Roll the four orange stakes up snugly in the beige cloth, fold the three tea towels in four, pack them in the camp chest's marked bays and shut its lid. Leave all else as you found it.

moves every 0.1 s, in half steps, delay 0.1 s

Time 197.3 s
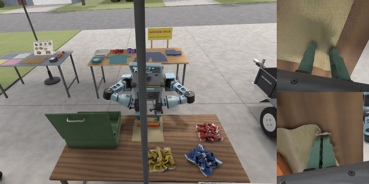C534 R485818585499600500505500600003e414738595 L540818583499600501505499600025e616751585

L502508496499498498497
hold
L499506496500500500497
hold
L500508497500500500497
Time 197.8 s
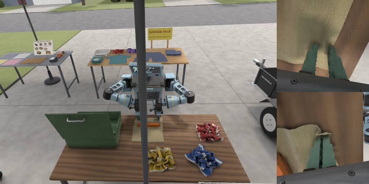C534 R485818585499600500505500600003e414738595 L540818582500600501505499600020e616751585

L502506496
L502506496500500500497
hold
L500508497500500500497
L500508494
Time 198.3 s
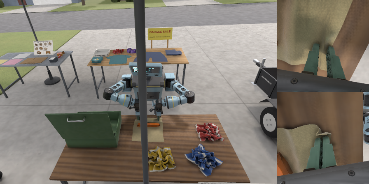C534 R485818585499600500505500600003e414738595 L540818582500600501505499600015e616751585

L500506494500500500497
hold
L500508497499500498497
L500506497
L500506497500500500497
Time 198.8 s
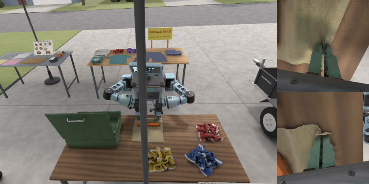C534 R485818585499600500505500600003e414738595 L540818581500600501505499600007e615751585

L500508494
hold
hold
L500506497
L500506494500500500507
hold
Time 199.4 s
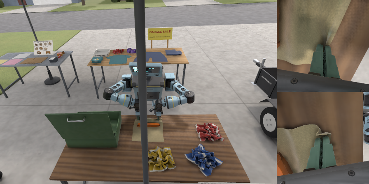C534 R485818585499600500505500600003e414738595 L540818581500600501505499600003e615751585

hold
L500506497
hold
hold
L500506497
hold
hold
R499506498500500500492 L500506497500500500492
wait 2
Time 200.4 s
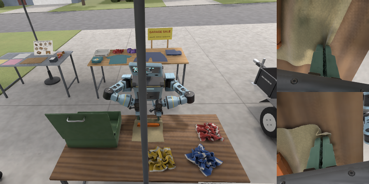C534 R485818585500600500505500600002e414738595 L540818580500600501505499600003e615751585

hold
hold
R500496500 L500498500
R500486503 L500490503
R500474500 L500478500
R499466496 L500470497
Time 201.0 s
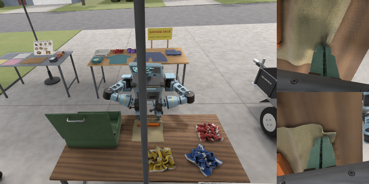C534 R485817585499600500505500600002e414737595 L540817581500600501505499600002e615751585

R498462489 L499466493
R500460484 L500466487
R499460477503500500500 L499464480503500500500
R499460472508500501500 L499464474507500499500
R498464464513500500500 L498468470513500500500
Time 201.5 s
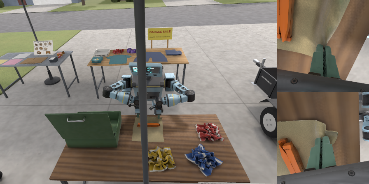C534 R485807582500600501505499600002e413733597 L540808578500600502505498600002e616746585

R499468459513500500500e509488498 L498474467513500500500
R499476456516500500500 L498480464516500500500
R499480453517500498500 L497482460517500498500
R498488452520500499500 L498488457520500499500
R498492449521500500500 L498494457523500499500
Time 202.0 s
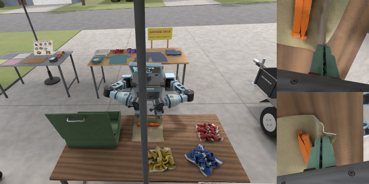C534 R485799571500599515504485599002e416732595 L539801569501599515505485599002e612745584

R499500453524500500500 L500500460526500499500
R500506457526500499500 L500504466526500499500
R499512462527500501500 L498510470527500498500
R498518464527500501500 L499514472527500498500
R498524467526500499500 L499518474527500498500
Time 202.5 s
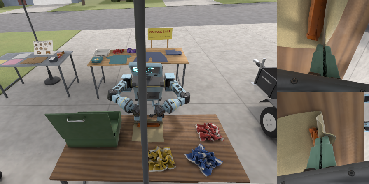C534 R484799558501592540504460592002e430740588 L539801558502591541505459591002e599750579

R498528470526500499500 L500522479527500498500e447520490
R500530476526500499500 L498524483524500498500e445514492
R500530482524500500500 L501524486523500499500e447512493
R500528487518500500500 L501524489518500500500e451510495
R499526493513500500500 L499522493513500500500
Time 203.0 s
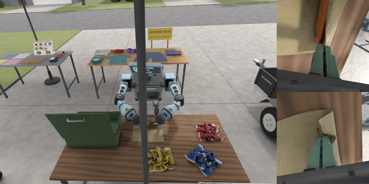C534 R484806551502581559504441581002e443750584 L539807553503580560504440580002e587754577

R500526497510500499500 L499518498509500498500
R500526500506500500500 L500518500506500498500
R500516500 L500512500503500500500e493504501
Le500498500
hold
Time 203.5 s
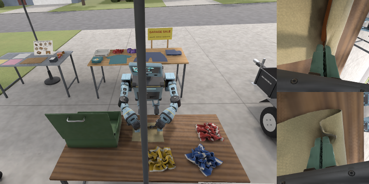C534 R484812550502576565503435576002e451757583 L538812552503575566504434575002e580757577

hold
R500500500502500499514 L500500500500500500514
hold
hold
hold
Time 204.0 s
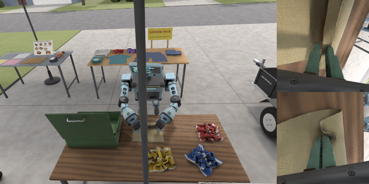C534 R484812550503575566503434575002e451757583 L538811552503575566504434575016e580757577

hold
hold
hold
hold
hold
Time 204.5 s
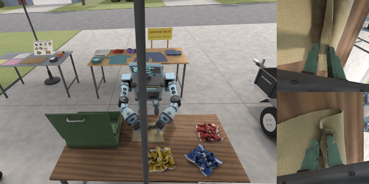C534 R484812551503575566503434575016e451757583 L538811552503575566504434575016e580757577

hold
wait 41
R500500497 L502500499
R500500494 L500498494
R499494490 L499492490
R498486486e531490500 L498486486
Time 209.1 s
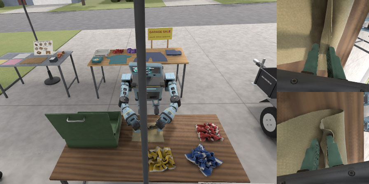C534 R484812550503575566503434575016e453757583 L538811551503575566504434575016e579757577

R500482484e538484502 L498482486
R501480489501500502500e541484502 L500480487
R501480492e538480502 L501478489e480486501
R499476490e534478505 L501476492e483478502
R498472491497500500500e521474503 L499472493e486472502
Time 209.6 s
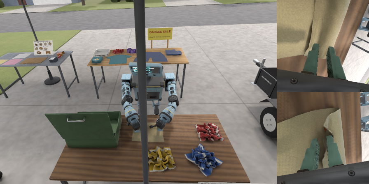C534 R484808547502575566503434575016e462754583 L538807548503575566504433575016e575755577

R499474496e507476502 L499476496e486474502
R499484498e501488502 L500484497
Re500498503
L502500499
hold
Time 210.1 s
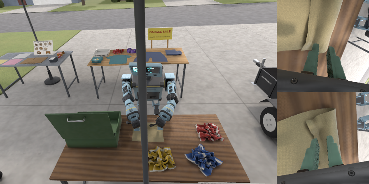C534 R483802545503576565503435576016e465749584 L538802547503575566504434575016e572749577

hold
hold
hold
R500502503496502498538 L500502503494498502538
R502502506489502496500 L498504507488498505500
R505500512481504493500 L496502511482498507500
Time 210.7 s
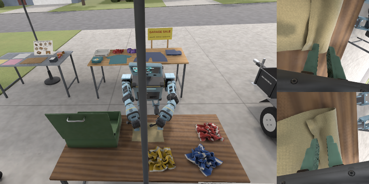C534 R483803546504577564503436577027e460743584 L538802547502577564504436577027e577747577

R509502516477504491500e428426509 L493502514478496511500
R507502518475504490500e422440514 L495504515475496514500
R510504518474504488500e425452517 L495504515474496512500
R511502519472504489500e429456521 L493502514474496512500
R510502521472504489500e430466523 L495502515475494514500
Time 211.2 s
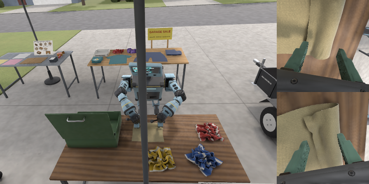C534 R486804550511588547502453588054e445729587 L537803551493587548507452588054e592740579

R508502519472506489500e433476523 L495504515475496514500
R510502518474506488500e436484523 L495502515474496512500
R510502518474504488500e440490522 L493502516474496512500
R509500516472504489500e441494524 L493500514474496512500
R508500519472504489500e449496523 L495502515474496512500
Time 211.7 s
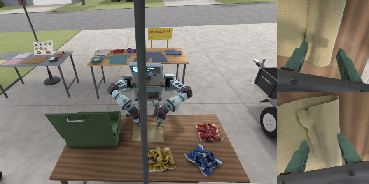C534 R489804555523595519503479598054e424722595 L535804555479595522507479598054e610733585

R508500519475504490500e453500522 L495500515475496514500
R507500515479504491500e463500518 L495500512478496511500
R506500510484502493500e474504512 L497500508484498509500
R504500505490502495500 L498500504491500505500
hold
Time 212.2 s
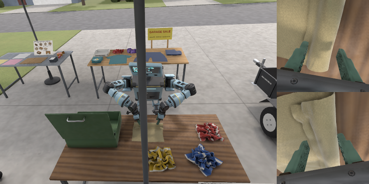C534 R491804559531595499505499600054e415722599 L534803559469595502505499600054e617730589

hold
R500506500 L498506501
R504514502e498518494 L496514501
R507522502e499526490 L493522501
R508526501500498500500e504524489 L491526502
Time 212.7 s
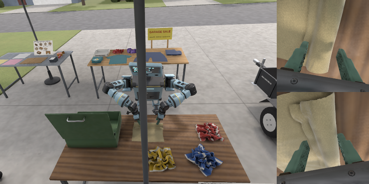C534 R491806559531595499505500600054e415726598 L533806559469595502505500600054e616732588

R508528501e507520489 L491528502
R510530502e509514489 L491530502
R510528502 L490528501
R510528502 L491528502
R507522502 L494524502
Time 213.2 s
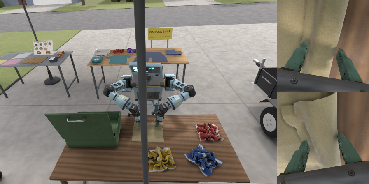C534 R494813559531595499505500600054e417729596 L531812559469595502505500600054e614734586

R506516500 L496516501
R503508500 L497508500
hold
hold
hold
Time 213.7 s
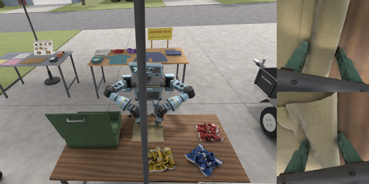C534 R495817559531595499505500600054e418731594 L530816559469595502505500600054e613736585

R500500500500500500494 L500500500500500500494
hold
R500500500500500500494 L500500500500500500494
R500500500500500500494 L500500500500500500494
R500500500500500500494 L500500500500500500494
R500500500500500500494 L500500500500500500494
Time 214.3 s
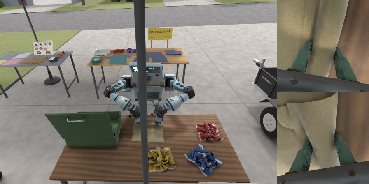C534 R495817559531595499505500600038e418731595 L530816559469595502505500600039e613736585

R500500500500500500494 L500500500500500500494
R500500500500500500494 L500500500500500500494
R500500500500500500494 L500500500500500500494
hold
L500500500500500500494
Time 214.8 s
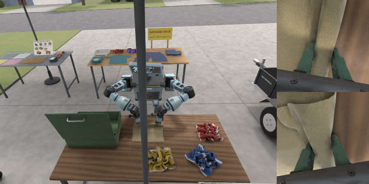C534 R495817560531595499505500600030e418731595 L530816559469595502505500600030e613736585

R500500500500500500494
L500502500
hold
hold
R499498496500498500492 L500498497500500500492
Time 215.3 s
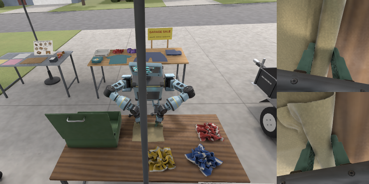C534 R495816560531595499505500600030e418730595 L530816560469595502505500600030e613736585

R500492500501498502500 L500492500501500502500
R500484497508500501500 L500486497508500501500
R500482497518500500500 L500482500517500498500
R501486507528500499500 L499484508527500498500
R501482510533500498500 L499482511533500498500e485510492
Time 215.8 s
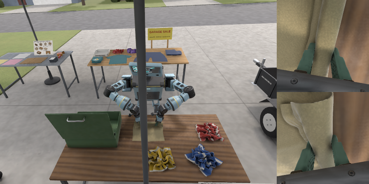C534 R495813561531595508504490599029e418732594 L530813561470595510504490599029e612737585

R500482513536500498500 L499482511536502498500
R501486510537500500500 L498486510537500500500
R502490509538500499500 L499490508538500499500
R502492509537500497500 L501490507536500498500
R502494506536500498500 L498494504534500500500
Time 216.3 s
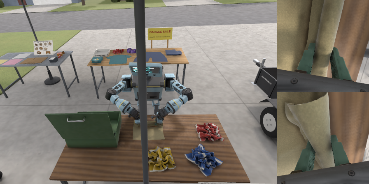C534 R495809562532587538505459591029e423740590 L530809562471586541504458591029e606743582

R501496502534498497500 L497498503534500500500
R503502497533498498500 L499502498531500500500
R502508496528500499500e541534483 L499506496527500498500
R502510496524500500500e539528487 L499508496524500498500
R502508496518500500500 L499508496520500499500
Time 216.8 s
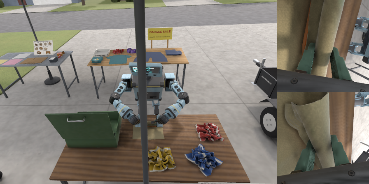C534 R495809561534572561503434575030e433749586 L530809562472571564503434575029e597751579

R502506499513500500500 L497506497
R501506502
R501506502500500500500
hold
hold
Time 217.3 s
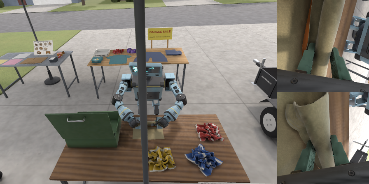C534 R495810561534567566502429570029e436751585 L530809561472567569503429570029e594753578

hold
R500504500500502500492
hold
hold
hold
